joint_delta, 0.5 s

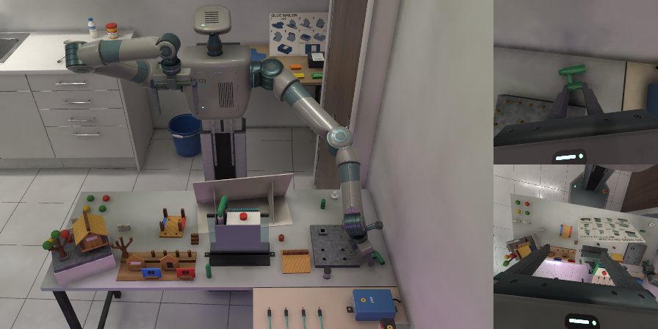R joints 129 34 -88 115 -50 97 -96, 425 -120 584, 0 0 -100, 0 100 0, 128. L joints 67 42 -96 43 -109 71 116, 666 619 18, -10 36 -93, 97 26 0, 33. Torso joints 810. Base. Camera 1852 160 1491, -77 -2 -63, 0 100 -2

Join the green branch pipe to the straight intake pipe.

L528530499560494532519467 B500500500
